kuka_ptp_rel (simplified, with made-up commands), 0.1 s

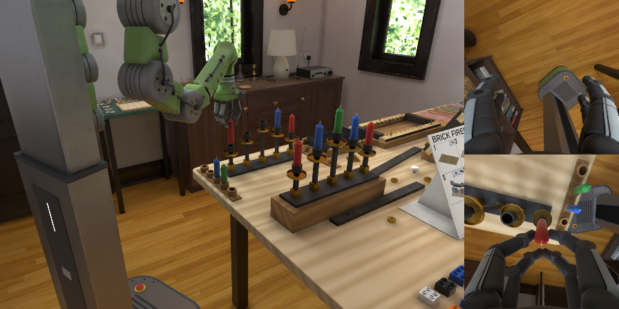R joints -9 -15 58 74 107 162 -54, 463 -134 206, 0 0 -100, -99 17 0, 15, tips 18 -15 146, 18 16 145, -18 6 146, -18 -4 146. L joints 80 -12 3 121 59 -146 113, 129 464 99, 0 0 -100, 70 -71 0, 126, tips 18 74 147, 18 -74 147, -18 -74 147, -18 74 147. Torso joints 780. Base. Camera -508 -865 599, 74 54 -40, 59 -81 -2

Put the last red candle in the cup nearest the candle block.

R: PTP_REL {A1 -0.11, A2 0.07, A3 -0.70, A4 0.54, A5 0.31, A6 -0.33, A7 0.41}
R: GRIP(0.7)
